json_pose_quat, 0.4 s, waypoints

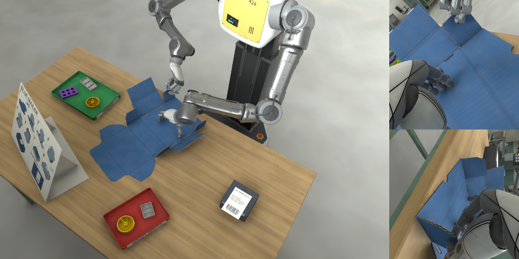R 442 -172 860, 65 -23 -72, 24 97 -9, 0, tips 19 44 122, 20 59 124, 7 47 73, -11 44 65. L 563 -26 813, 8 -2 -100, 16 99 -1, 104, tips 9 12 130, 25 -116 132, 7 -119 131, -11 -119 128. Base. Camera 1223 614 2052, -47 -36 -81, -65 76 4
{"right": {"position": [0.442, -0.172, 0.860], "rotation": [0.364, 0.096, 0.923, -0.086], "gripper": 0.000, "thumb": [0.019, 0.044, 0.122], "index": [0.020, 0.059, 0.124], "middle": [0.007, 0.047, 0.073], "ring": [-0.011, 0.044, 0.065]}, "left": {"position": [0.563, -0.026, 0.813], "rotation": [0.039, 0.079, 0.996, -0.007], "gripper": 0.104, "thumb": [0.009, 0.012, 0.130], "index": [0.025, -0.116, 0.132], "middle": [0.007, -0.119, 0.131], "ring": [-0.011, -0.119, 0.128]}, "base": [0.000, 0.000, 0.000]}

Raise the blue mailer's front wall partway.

{"right": {"position": [0.461, -0.170, 0.865], "rotation": [0.228, 0.097, 0.963, -0.107], "gripper": 0.001, "thumb": [0.019, 0.059, 0.115], "index": [0.022, 0.043, 0.113], "middle": [0.007, 0.048, 0.068], "ring": [-0.011, 0.045, 0.061]}, "left": {"position": [0.562, -0.024, 0.800], "rotation": [0.034, 0.079, 0.996, -0.002], "gripper": 0.097, "thumb": [0.008, -0.002, 0.133], "index": [0.024, -0.105, 0.135], "middle": [0.006, -0.112, 0.133], "ring": [-0.011, -0.119, 0.127]}}
